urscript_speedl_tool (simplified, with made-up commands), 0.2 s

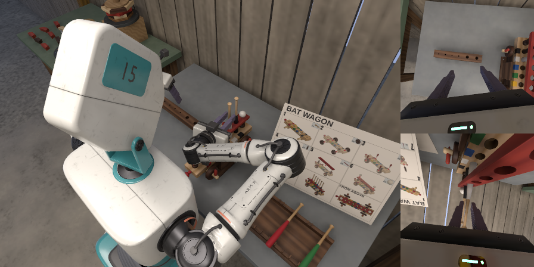R 49 757 719, 50 26 83, -86 0 51, 23. L -193 746 844, 17 94 29, 86 0 -51, 80. Base. Camera 987, -7 76 64, 100 9 0

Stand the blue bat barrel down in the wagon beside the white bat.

right: speedl(in_tool([0.000, -0.001, -0.007, 0.00, 0.00, 0.00]), a=5)
right: rq_move(210)
left: speedl(in_tool([0.000, 0.000, 0.000, 0.00, 0.00, 0.00]), a=5)
left: rq_move(96)
set_base([0.000, 0.000, 0.00])
